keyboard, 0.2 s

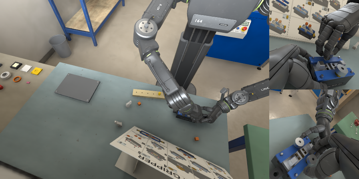R 247 615 255, -2 100 0, 100 2 -2, 27, tips 13 19 105, 20 59 105, 5 59 105, -8 34 55, -18 33 50. L 291 647 268, -81 53 26, 31 0 95, 35, tips 13 -7 105, 13 -72 105, 5 -37 52, -8 -36 47, -18 -36 43. Base. Camera 677, -1 84 54, 100 1 0

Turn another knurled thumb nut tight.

R> r1 q12 x11 thumb -1 6 0 index 0 -4 0 middle 1 -5 0 L> x15
